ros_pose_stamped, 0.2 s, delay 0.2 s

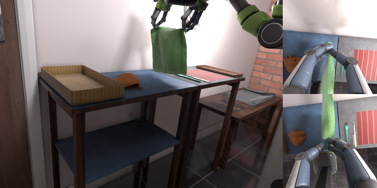R 463 -175 1050, 41 0 -91, -1 -100 0, 0, tips 0 -15 143, 12 0 146, -12 0 145. L 672 -175 1050, 41 0 -91, 0 -100 0, 0, tips 0 3 144, 12 0 147, -12 -10 147. Base. Camera -157 602 1026, 72 -62 -32, -63 -77 9
right_pose: {position: {x: 0.4635, y: -0.1754, z: 1.0500}, orientation: {x: 0.978, y: -0.004, z: 0.207, w: 0.001}}
right_gripper: {position: 0.0000}
right_thumb: {thumb_x: 0.0000, thumb_y: -0.0147, thumb_z: 0.1434}
right_index: {index_x: 0.0115, index_y: -0.0005, index_z: 0.1459}
right_middle: {middle_x: -0.0115, middle_y: 0.0001, middle_z: 0.1449}
left_pose: {position: {x: 0.6719, y: -0.1755, z: 1.0496}, orientation: {x: -0.978, y: 0.002, z: -0.207, w: 0.001}}
left_gripper: {position: 0.0000}
left_thumb: {thumb_x: 0.0000, thumb_y: 0.0026, thumb_z: 0.1440}
left_index: {index_x: 0.0115, index_y: -0.0004, index_z: 0.1466}
left_middle: {middle_x: -0.0115, middle_y: -0.0103, middle_z: 0.1469}
base: {forward: 0.0000, left: 0.0000, turn_left: 0.000}

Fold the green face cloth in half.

right_pose: {position: {x: 0.4633, y: -0.1754, z: 1.0501}, orientation: {x: 0.978, y: -0.004, z: 0.207, w: 0.001}}
right_thumb: {thumb_x: 0.0000, thumb_y: 0.0014, thumb_z: 0.1364}
right_index: {index_x: 0.0115, index_y: -0.0146, index_z: 0.1377}
right_middle: {middle_x: -0.0115, middle_y: -0.0125, middle_z: 0.1381}
left_pose: {position: {x: 0.6720, y: -0.1754, z: 1.0496}, orientation: {x: -0.978, y: 0.002, z: -0.208, w: 0.000}}
left_thumb: {thumb_x: 0.0000, thumb_y: -0.0044, thumb_z: 0.1409}
left_index: {index_x: 0.0115, index_y: 0.0076, index_z: 0.1426}
left_middle: {middle_x: -0.0115, middle_y: -0.0023, middle_z: 0.1438}
base: {forward: 0.0002, left: -0.0001, turn_left: 0.000}
